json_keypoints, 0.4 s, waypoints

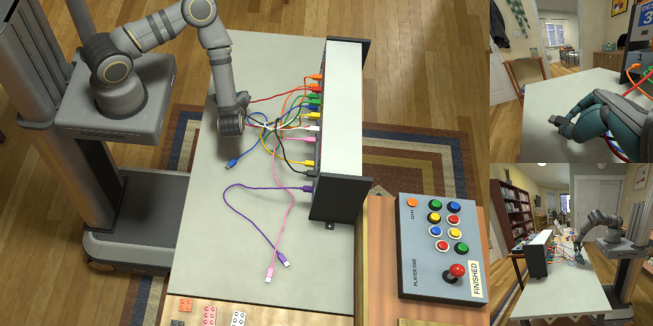R 338 141 44, -52 56 -65, 73 68 0, 4, tips 14 27 104, 13 51 105, 5 37 56. Base. Camera 491 -824 1262, -6 51 -86, 99 12 0
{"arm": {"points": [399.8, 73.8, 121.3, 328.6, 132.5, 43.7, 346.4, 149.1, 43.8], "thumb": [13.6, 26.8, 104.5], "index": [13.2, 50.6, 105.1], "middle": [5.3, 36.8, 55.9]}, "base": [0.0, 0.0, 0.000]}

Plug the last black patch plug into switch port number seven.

{"arm": {"points": [424.9, -10.9, 140.5, 340.7, 44.1, 74.4, 353.2, 59.6, 74.4], "thumb": [14.2, 32.3, 102.8], "index": [14.0, 45.4, 103.3], "middle": [5.2, 36.8, 55.7]}, "base": [0.1, 0.0, 0.000]}
